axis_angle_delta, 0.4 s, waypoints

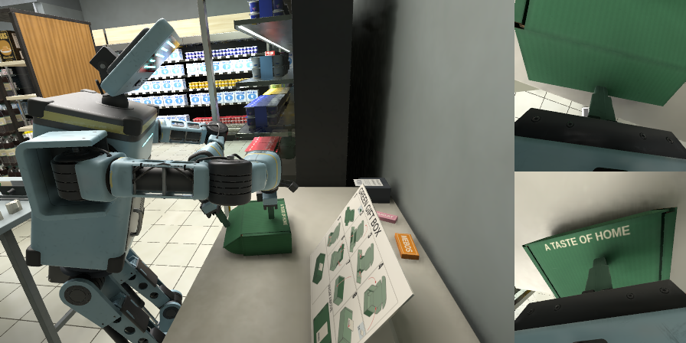R 513 -21 92, 5 20 -98, -19 -96 -21, 0. L 348 37 54, 41 -7 -91, -18 -98 0, 0. Base. Camera 338 -904 604, 14 93 -35, 98 -18 -7

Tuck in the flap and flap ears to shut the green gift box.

right position: -0.2 0.0 -0.9; rotation: -0.43 0.90 -0.12 0.4
left position: 3.6 -0.9 -2.5; rotation: -0.61 -0.53 0.59 0.5
base: 0.0 0.0 0.0
